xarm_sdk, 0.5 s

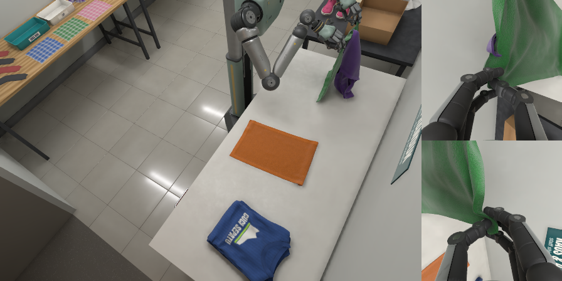R 549 -68 1234, 82 9 -56, 57 -2 82, 0, tips 0 -9 143, 23 -5 144, 0 9 149, -23 -7 141. L 545 167 1227, 75 -25 -61, -62 3 -78, 0, tips 0 5 143, 23 11 141, 0 -12 149, -23 7 141. Base. Camera 751 -1327 2266, -39 37 -84, 82 55 -14
right.set_servo_cartesian([548.8, -68.0, 1234.3, 124.3, -4.0, 93.5])
right.set_gripper_position(3)
right.move_thumb(0.0, -8.8, 142.7)
right.move_index(23.0, -4.9, 144.0)
right.move_middle(0.0, 9.4, 148.8)
right.move_ring(-23.0, -7.1, 141.2)
left.set_servo_cartesian([545.3, 166.7, 1227.3, -127.9, -7.8, -102.5])
left.set_gripper_position(0)
left.move_thumb(0.0, 5.2, 142.6)
left.move_index(23.0, 11.3, 140.6)
left.move_middle(0.0, -12.4, 149.5)
left.move_ring(-23.0, 7.4, 141.0)
base.move(0.0, 0.0, 0.0)

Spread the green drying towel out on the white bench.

right.set_servo_cartesian([548.8, -67.9, 1281.1, 124.2, -4.0, 93.6])
right.set_gripper_position(0)
right.move_thumb(0.0, 8.9, 132.2)
right.move_index(23.0, -12.1, 139.9)
right.move_middle(0.0, -9.4, 140.3)
right.move_ring(-23.0, -7.7, 141.0)
left.set_servo_cartesian([545.4, 166.8, 1275.0, -128.0, -7.7, -102.5])
left.move_thumb(0.0, -12.0, 132.2)
left.move_index(23.0, 12.3, 140.5)
left.move_middle(0.0, 9.4, 140.7)
left.move_ring(-23.0, 7.2, 141.1)
base.move(0.1, 0.1, 0.0)
